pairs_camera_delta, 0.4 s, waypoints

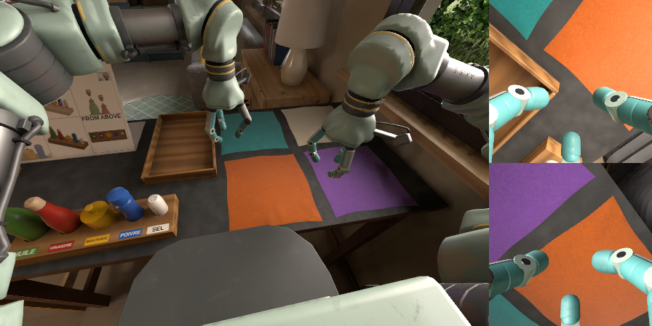R 209 -1 439, 1 66 75, -89 34 -30, 43, tips 0 -30 146, 26 15 146, -26 15 146. L -49 -84 486, 0 67 74, 99 9 -8, 44, tips 0 30 147, 26 -15 147, -26 -15 147. Base. Head -10 48. Camera 477, 0 -67 -75

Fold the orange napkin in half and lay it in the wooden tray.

R: position x=-96 y=+96 z=+0 rotation rx=-0.2 ry=-7.0 rz=-7.7 grip=+1 thumb thumb_x=+0 thumb_y=+0 thumb_z=+0 index index_x=+0 index_y=+0 index_z=+0 middle middle_x=-1 middle_y=+0 middle_z=+0 | L: position x=+87 y=+12 z=+98 rotation rx=+0.1 ry=+10.3 rz=+11.7 grip=-1 thumb thumb_x=+0 thumb_y=+0 thumb_z=+0 index index_x=+0 index_y=+0 index_z=+0 middle middle_x=+0 middle_y=+0 middle_z=+0 | head pan=-0.1 tilt=+0.0
